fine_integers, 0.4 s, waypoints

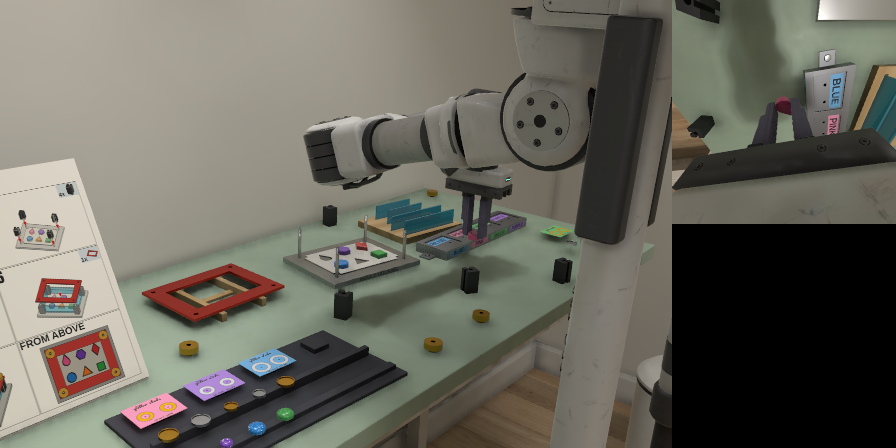R 567 -396 64, 0 -1 -100, 100 6 0, 20. Base. Camera -99 740 499, 63 -71 -32, -74 -67 3
56745,-39603,6411,21536,22808,-110,1969,0,0,0

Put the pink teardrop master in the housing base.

68218,-29825,6366,15749,27120,-56,1096,3,-11,-1
